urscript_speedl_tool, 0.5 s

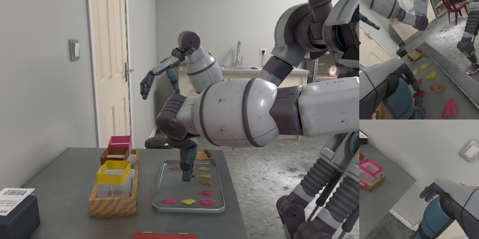R -75 209 1194, 0 100 0, -99 0 -10, 119, tips 21 -14 152, 30 130 154, 6 130 155. L 26 391 795, 0 100 2, -9 2 -100, 7, tips 24 -37 133, 27 -75 134, 9 -54 84. Base. Camera 418, 0 26 97, 100 0 0

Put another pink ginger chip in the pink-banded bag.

speedl(in_tool([0.000, 0.000, 0.000, 0.00, 0.00, 0.00]), a=5) # right
rq_move(0) # right
set_thumb([0.000, 0.000, 0.000]) # right
set_index([0.000, 0.000, 0.000]) # right
set_middle([0.000, 0.000, 0.000]) # right
speedl(in_tool([-0.009, -0.003, -0.029, 0.00, 0.00, 0.00]), a=5) # left
rq_move(255) # left
set_thumb([0.000, 0.000, 0.000]) # left
set_index([0.001, 0.002, 0.000]) # left
set_middle([0.000, -0.001, -0.002]) # left
set_base([0.000, 0.000, 0.000])
